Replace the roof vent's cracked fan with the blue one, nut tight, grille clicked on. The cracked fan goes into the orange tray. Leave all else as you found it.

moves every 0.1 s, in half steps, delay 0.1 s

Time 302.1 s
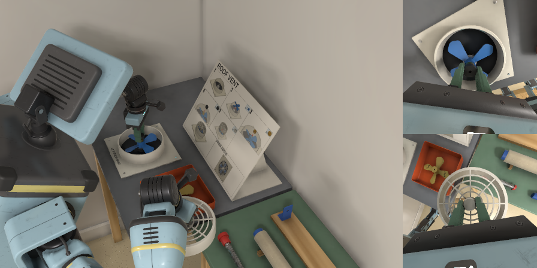C541 R487739437521590538587500451027e471719345 L442769552500600500480500402026e377718593

L499498498
hold
L499498498498502501510
hold
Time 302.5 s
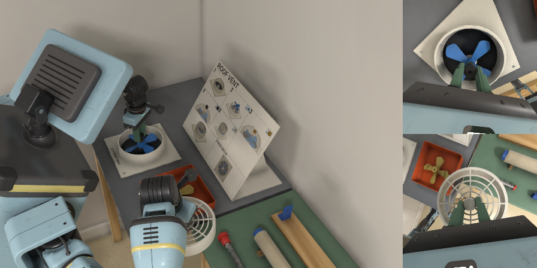C541 R487739437521590538587500451027e471719345 L442769552500600500459500409026e378718593

hold
hold
L501500502500496500500
L500500500500462500500
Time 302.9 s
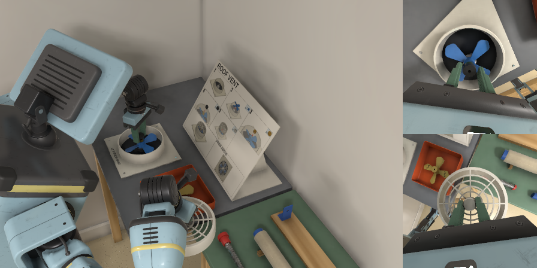C541 R487739437521590538587500451027e471719345 L442768552499600500459500409036e378718593

L500500500502418499500e496490501
L500500500502396499500
L500500500500392500500
L498502501500392503500
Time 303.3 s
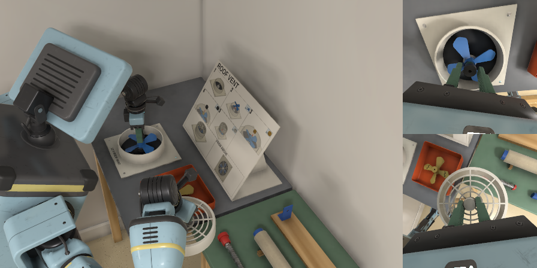C541 R487739437521590538587500451027e471719345 L442768552500600500519500402036e377717593

L498500501501392502500e502490499
L500500500502390499500
L500500500502390499500
L500498500500392500500e502490499
